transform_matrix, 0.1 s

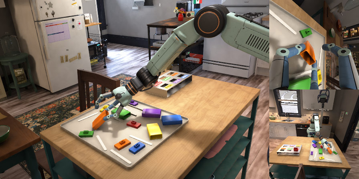R 701 284 81, 51 65 -56, 86 -30 42, 56, tips 0 -36 147, 30 17 146, -32 20 147. Base. Camera -38 828 574, 64 -65 -40, -73 -68 -6
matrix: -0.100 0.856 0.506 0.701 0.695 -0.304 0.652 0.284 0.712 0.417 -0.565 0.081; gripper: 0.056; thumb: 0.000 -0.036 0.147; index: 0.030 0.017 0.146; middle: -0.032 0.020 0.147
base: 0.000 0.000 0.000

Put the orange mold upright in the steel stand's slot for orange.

matrix: -0.176 0.818 0.547 0.700 0.599 -0.352 0.719 0.281 0.781 0.454 -0.428 0.121; gripper: 0.042; thumb: 0.000 -0.033 0.147; index: 0.029 0.017 0.146; middle: -0.030 0.017 0.146
